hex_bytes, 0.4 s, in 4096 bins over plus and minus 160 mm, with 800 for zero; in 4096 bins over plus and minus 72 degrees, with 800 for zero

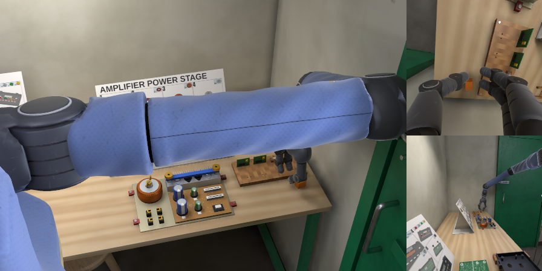R 261 1107 1112, -7 99 14, -35 -15 92, 22, tips 0 -23 176, 15 21 178, -15 21 178. Base. Camera 1180, 0 65 76, 100 1 0

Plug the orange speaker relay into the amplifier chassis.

62A7768737EF8107B9DAF800800800800800800800800800800800800
